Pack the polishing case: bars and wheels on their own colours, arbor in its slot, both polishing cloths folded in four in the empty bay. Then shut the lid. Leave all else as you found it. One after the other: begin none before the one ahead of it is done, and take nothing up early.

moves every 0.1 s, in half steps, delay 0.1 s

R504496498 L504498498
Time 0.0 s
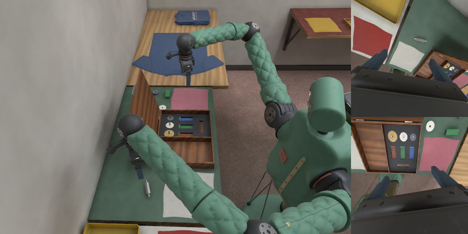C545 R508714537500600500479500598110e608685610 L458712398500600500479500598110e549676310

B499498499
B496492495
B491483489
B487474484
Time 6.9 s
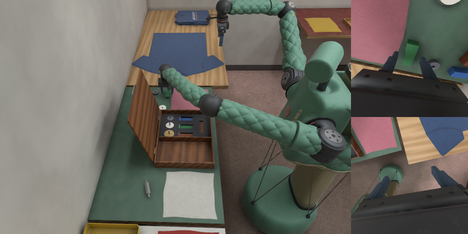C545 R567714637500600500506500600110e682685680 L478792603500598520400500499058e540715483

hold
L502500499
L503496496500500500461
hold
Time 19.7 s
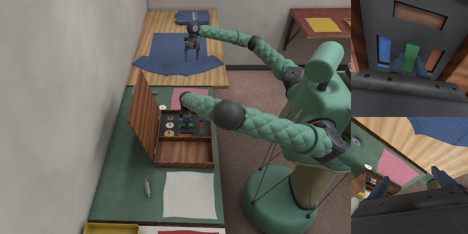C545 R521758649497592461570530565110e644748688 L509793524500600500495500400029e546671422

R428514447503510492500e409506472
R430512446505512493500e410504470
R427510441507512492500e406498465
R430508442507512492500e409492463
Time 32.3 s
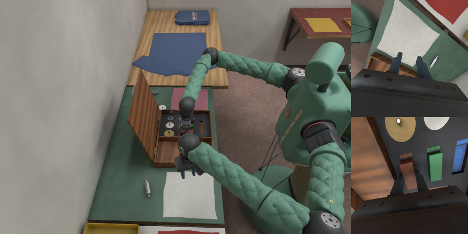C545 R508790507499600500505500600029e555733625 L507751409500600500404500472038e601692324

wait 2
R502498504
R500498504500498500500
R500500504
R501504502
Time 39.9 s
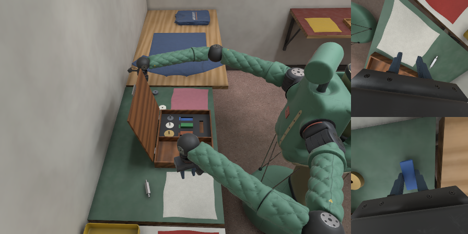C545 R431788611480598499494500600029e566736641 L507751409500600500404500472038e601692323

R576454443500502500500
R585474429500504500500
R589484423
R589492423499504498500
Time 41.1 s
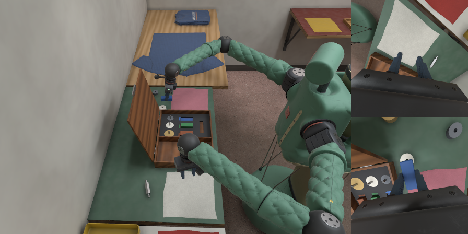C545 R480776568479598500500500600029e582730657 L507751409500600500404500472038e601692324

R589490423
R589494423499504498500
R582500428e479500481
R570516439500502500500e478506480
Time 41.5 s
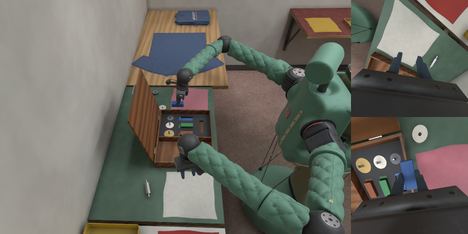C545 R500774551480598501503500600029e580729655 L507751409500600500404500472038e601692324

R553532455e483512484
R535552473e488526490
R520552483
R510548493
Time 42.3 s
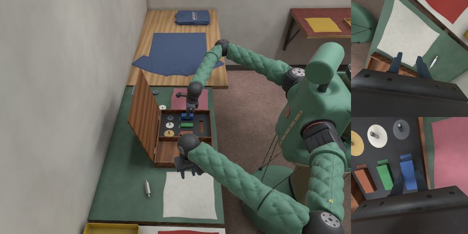C545 R510789541480598501504500600029e578735653 L507751409500600500404500472038e601692324

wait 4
R501498502500502500500
R498498501
R498500501
R499504503
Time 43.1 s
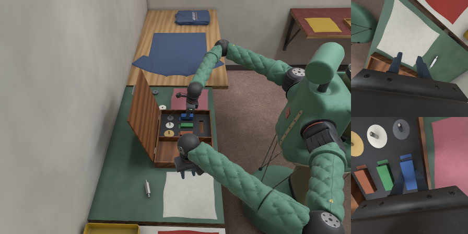C545 R510789541480598501505500600029e577735653 L507751409500600500404500472038e601692324

R501506502
R503506501
R503508501
R503508501
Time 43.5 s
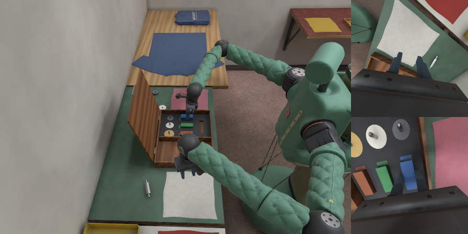C545 R510791541480598501505500600029e577736653 L507751409500600500404500472038e601692324

R501508502
R501506502
R502504504
hold
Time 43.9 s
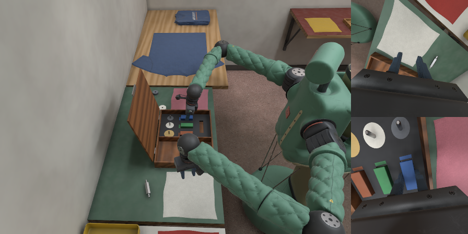C545 R510793541480598501505500600029e577737653 L507751409500600500404500472038e601692324

hold
R503500501500500500510
R503498501500500500509
hold
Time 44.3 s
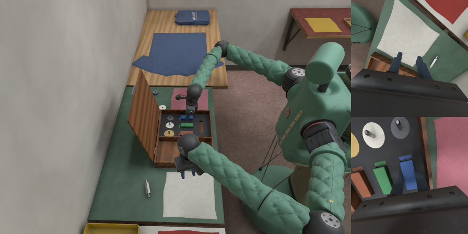C545 R510793541480598501505500600039e577737653 L507751409500600500404500472038e601692324

R503492501
R503476501
R502454504
R496432506
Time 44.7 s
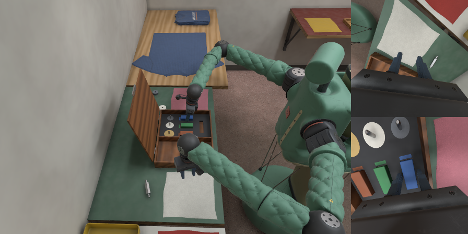C545 R510792541480598501505500600039e577736653 L507751409500600500404500472038e601692324

R490422512500502500505e498464496
R475428522500514496500 Le487498509
R463446533499530489508
R448468543496544484500
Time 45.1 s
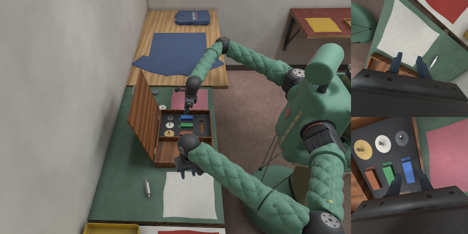C545 R506777544482598502511500599051e577727653 L507751409500600500404500472038e601691324

R442496553494552480508
R433506557492556480500
R427510560490558480508
R427510560488556481500
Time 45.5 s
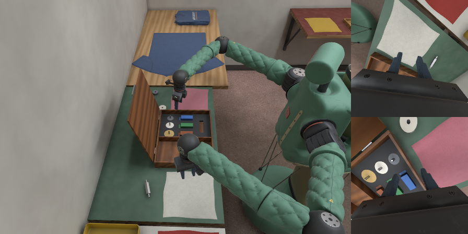C545 R495775553495600502542500591059e576728651 L507751409500600500404500472038e601692324

R428512557487556484507
R426512556486556487500
R426514554485556488504
R441524542486544491500
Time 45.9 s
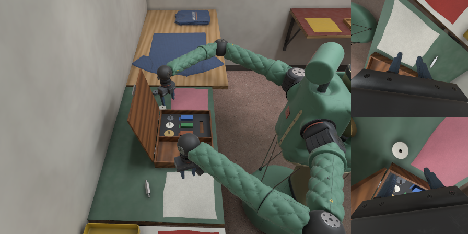C545 R479778565507599492575500567074e573732649 L507751409500600500404500472038e601692324

R460534527488532495500
R480536510495518498500
R496532502
R502518499
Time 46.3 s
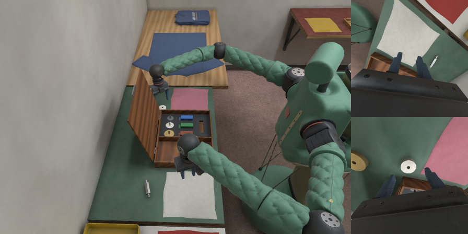C545 R470786570509598482589500546078e572738648 L507751409500600500404500472038e601692323

hold
hold
R502498499
hold
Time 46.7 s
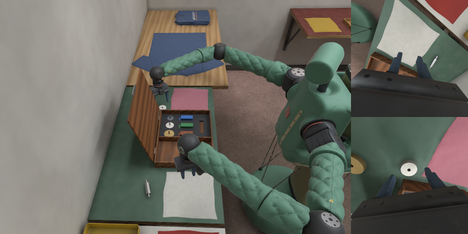C545 R470787570509598482589500546078e572738648 L507751409500600500404500472038e601692324

hold
hold
R502512499
R503526496498500501500
R504536494
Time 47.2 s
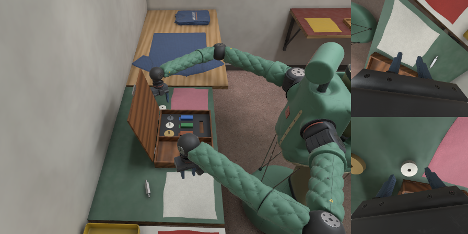C545 R470790570509598482589500546078e572740648 L507751409500600500404500472038e601692324

R504530494
R504528495
R504522495
R505512497
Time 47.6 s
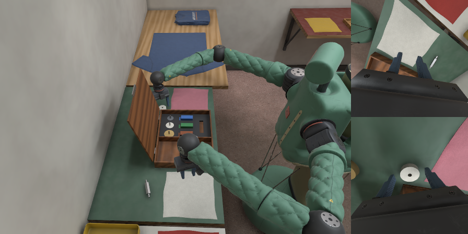C545 R470797569509598482589501546078e572742648 L507751409500600500404500472038e601692324

hold
hold
R501498502500500500461
Re489500488
hold
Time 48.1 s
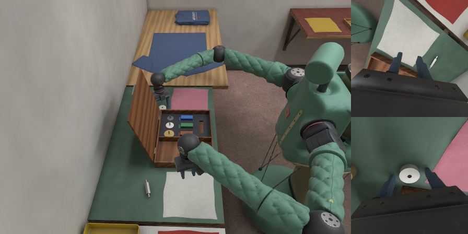C545 R470797568509598482589501546078e572743648 L507751409500600500404500472038e601692324

hold
hold
hold
hold
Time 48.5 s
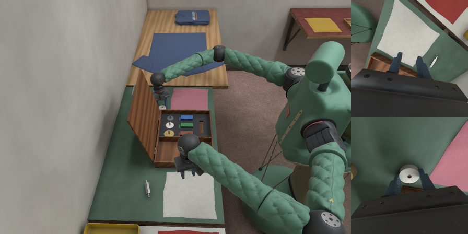C545 R470797568509598482589501546049e572742647 L507751409500600500404500472038e601691323

hold
R502478504
R503456505
R512430501500502500500
R527422491500506500500
R552424471500514500500
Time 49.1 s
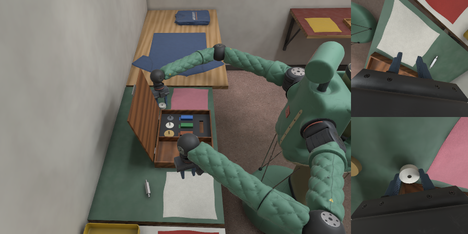C545 R471790569509598482589500545049e572739648 L507751409500600500404500472038e601691323

R575440453500522500500e514478513 Le488498511
R584456436502528499500e514482513
R580466428499526498500e500490500
R555476411499520498500e477492478 Le484502508
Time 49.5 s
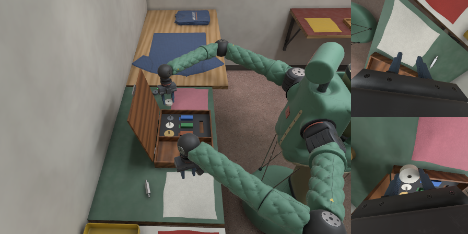C545 R484778560506598482595501532049e576734652 L507751409500600500404500472038e601691324

R526484397499514498500
R491496390499508498500
R468504398
R466522421
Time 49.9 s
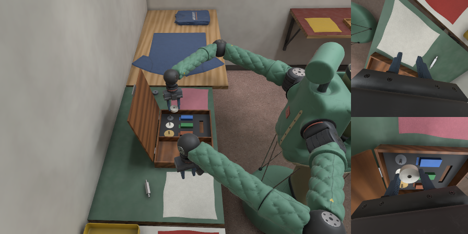C545 R489774540505598481598500522049e570732645 L507751409500600500404500472038e601691324

R475536448
R488540477
R495534491
R501518502
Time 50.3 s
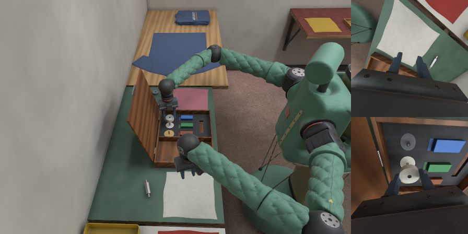C545 R484781527505598481598499522049e562735635 L507751409500600500404500472038e601691324

hold
hold
hold
hold
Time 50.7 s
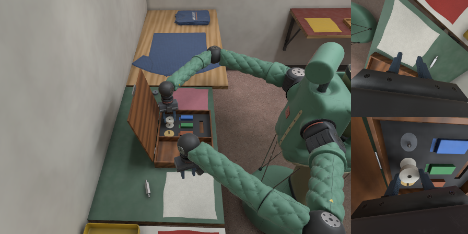C545 R484784527505598481598500522049e562736635 L507751409500600500404500472038e601691324

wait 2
R501498502
hold
R501502502
R501506502
R501508502e493504490
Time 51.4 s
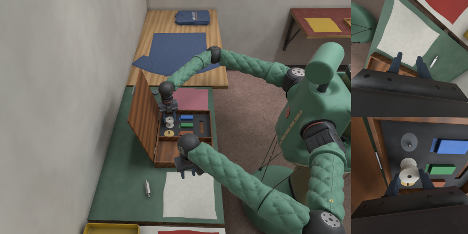C545 R483785527505598481598500522049e562737635 L507751409500600500404500472038e601691324

R503508501
R503508501
R503512501
R501510502
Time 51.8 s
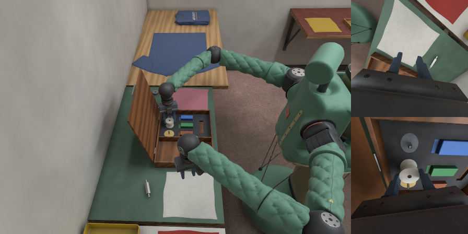C545 R483787527505598481598500522049e562737635 L507751409500600500404500472038e601691324

R501510502
R503510501
R504510503
R504508503
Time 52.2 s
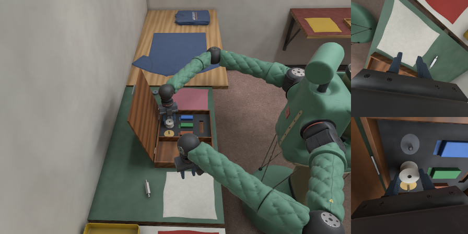C545 R483789527505598481598500522049e562738635 L507751409500600500404500472038e601691324

R501510502
R503510501
R503510501
R503506501
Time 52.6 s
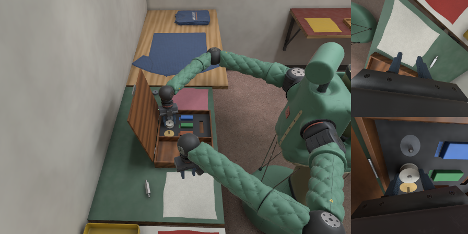C545 R483792527505598481598499522049e562739635 L507751409500600500404500472038e601691324

hold
hold
R501500502500500500510
R501498502500500500509
hold
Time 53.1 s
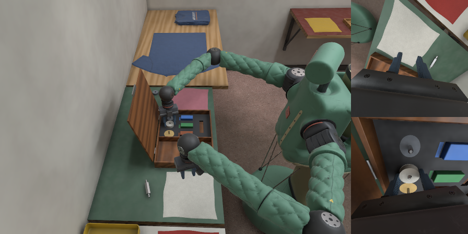C545 R483793527504598480598500522049e562740635 L507751409500600500404500472038e601691324

R501492502
R504474503
R504452503
R503430510
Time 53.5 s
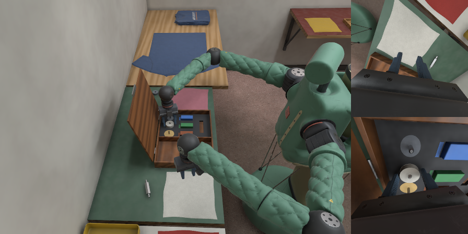C545 R483790527504598480598500522058e562738635 L507751409500600500404500472038e601691324

R499418521502500499500
R496424549505500502500
R494440575508500503500e518466522
R490462604510500502500
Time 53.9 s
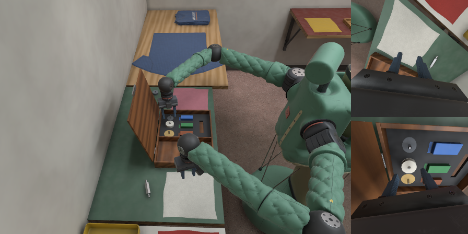C545 R483777531504598482598500522058e563733637 L507751409500600500404500472038e601691324

R490484616510500502500
R490500620511500503500
R490500620513500503500
R491500622513500503500
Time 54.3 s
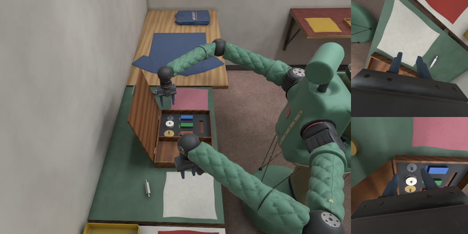C545 R480773557502599490598500522058e573729649 L507751409500600500404500472038e601692324

R489500618511500503500e533496533
R482502622513500503500e527496527
R473504617513500503504e517498516
R460512610e505504504
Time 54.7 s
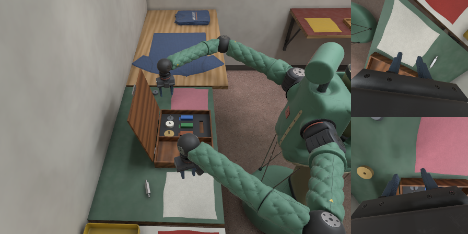C545 R478773578501600497598500521058e579728655 L507751409500600500404500472038e601691324

R446516600503500501508
R433516593
R430524583
R440534567
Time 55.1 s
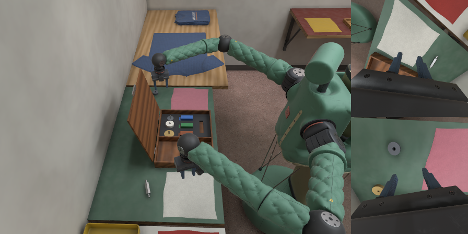C545 R465777601501600500598499522066e579729655 L507751409500600500404500472038e601692324

R455542552
R474542529
R490534512501500502503
R500518500
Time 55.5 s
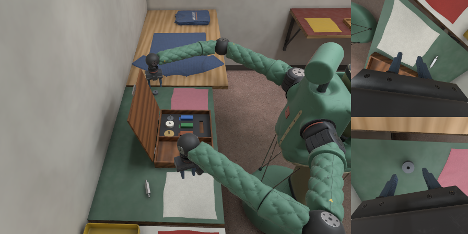C545 R457786611501600500598499521066e577733652 L507751409500600500404500472038e601692324

hold
R502498499
hold
hold
hold
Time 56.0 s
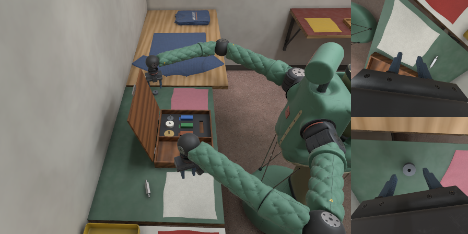C545 R457788611500600501598500521069e577733653 L507751409500600500404500472038e601692324

hold
R502496499
hold
R502498499
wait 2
R502512499
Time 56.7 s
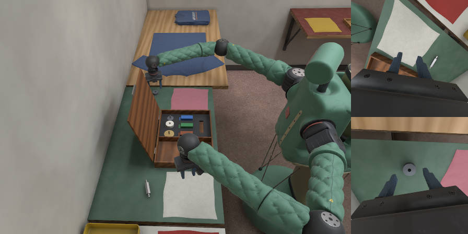C545 R456788611500600501598500521069e577733652 L507751409500600500404500472038e601692324

R502526499
R502536499
R502532499498502501500
R502528499
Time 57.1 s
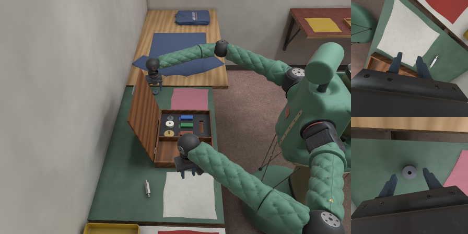C545 R456793610500600501598500521069e577735652 L507751409500600500404500472038e601692324

R503522501
R503512501
hold
hold
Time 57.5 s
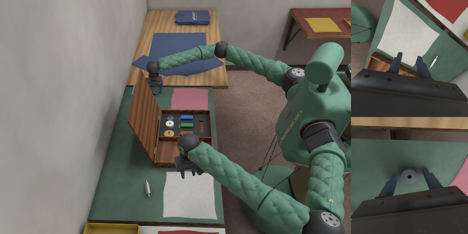C545 R456798610500600500598500521069e577738653 L507751409500600500404500472038e601692324

R502496499500500500460
hold
hold
hold
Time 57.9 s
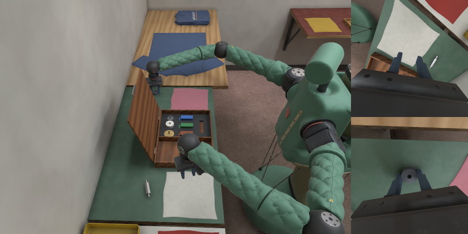C545 R456798610500600500598500521039e577738652 L507751409500600500404500472038e601692324

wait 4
R503478501
R504454498
R507430487
R513422473e489470488
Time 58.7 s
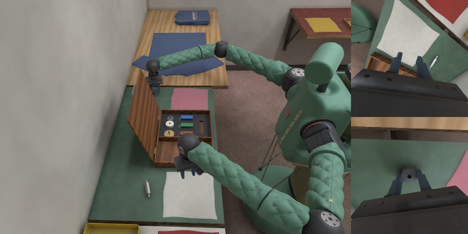C545 R456794610500600500598500521038e577736653 L507751409500600500404500472038e601692324

R523416452e486466487 Le484500508
R529420433
R537436418
R539438410500498500500
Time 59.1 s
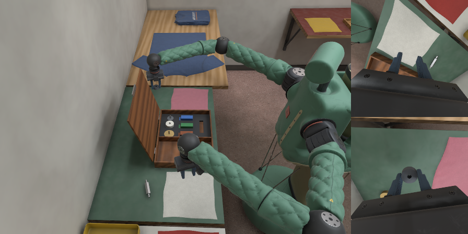C545 R460778601500600500598500521038e577729652 L507751409500600500404500472038e601692323

R541442409
R540444407
R543444404499500498500
R542446406e471474465
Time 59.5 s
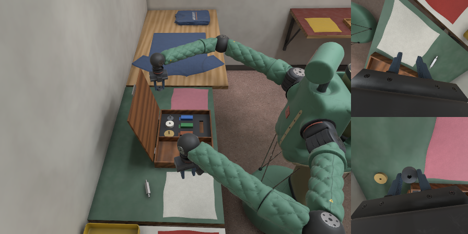C545 R468766582499600500598501521038e575725650 L507751409500600500404500472038e601692323

R545458403
R545480403
R542518406
R537548415
